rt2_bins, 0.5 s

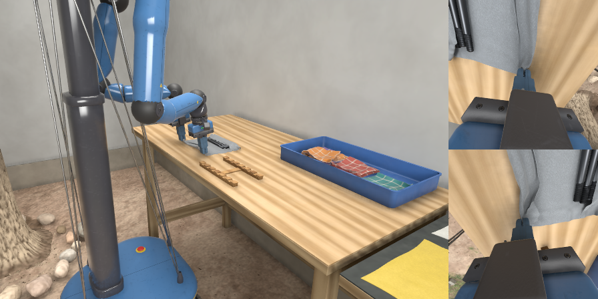R 316 -85 22, 14 -1 -99, 99 -1 14, 2. L 319 128 22, 15 0 -99, -99 1 -15, 3. Base. Camera -340 -1231 478, 52 79 -32, 84 -55 1

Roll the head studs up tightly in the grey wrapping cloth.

0 128 128 127 128 128 128 220 128 128 127 129 128 128 221 128 128 128
